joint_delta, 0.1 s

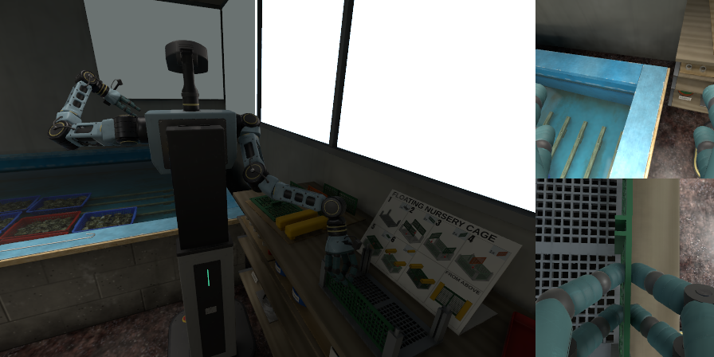R joints -52 -11 122 60 -152 69 -52, -501 -378 105, -45 3 -89, -8 99 7, 0, tips 19 -5 131, 19 9 131, -19 7 131, -19 -7 130. L joints 65 64 -21 95 -67 91 -131, 491 276 539, 37 -71 -60, -93 -33 -17, 112, tips 19 66 131, 19 -66 131, -19 -66 131, -19 66 131. Torso joints 841. Base. Camera -977 45 641, 89 -32 -34, -33 -94 2

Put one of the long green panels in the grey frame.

R495498477487511480509501t500511494i500483492m500484492r500515492 L501499500499500501500500 B500500500
